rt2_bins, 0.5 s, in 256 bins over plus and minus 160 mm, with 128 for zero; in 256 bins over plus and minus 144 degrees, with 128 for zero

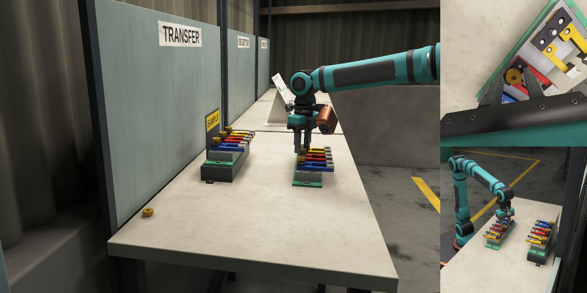R 453 -423 78, 0 0 -100, -86 -51 0, 37. Base. Camera 869 699 406, -11 -96 -26, -99 12 -2

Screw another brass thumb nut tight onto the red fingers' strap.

0 128 128 129 128 128 97 254 128 128 128
